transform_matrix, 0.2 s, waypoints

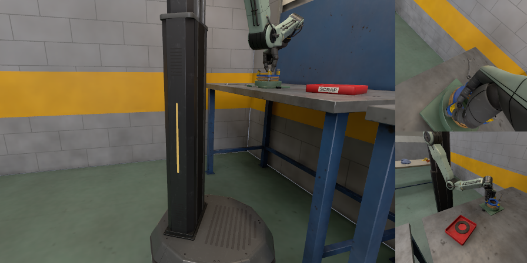R 231 513 972, 0 0 -100, -69 73 0, 6, tips 20 38 149, 21 73 151, 8 53 90, -13 48 80. Base. Camera 151 -890 942, -24 94 -26, 97 25 1
matrix: -0.726 -0.688 0.003 0.231 -0.688 0.726 -0.004 0.513 0.001 -0.004 -1.000 0.972; gripper: 0.006; thumb: 0.020 0.038 0.149; index: 0.021 0.073 0.151; middle: 0.008 0.053 0.090; ring: -0.013 0.048 0.080
base: 0.000 0.000 0.000

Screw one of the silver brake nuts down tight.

matrix: -0.988 -0.152 0.001 0.231 -0.152 0.988 0.002 0.512 -0.001 0.001 -1.000 0.972; gripper: 0.000; thumb: 0.023 0.071 0.135; index: 0.028 0.038 0.134; middle: 0.008 0.052 0.086; ring: -0.013 0.048 0.076
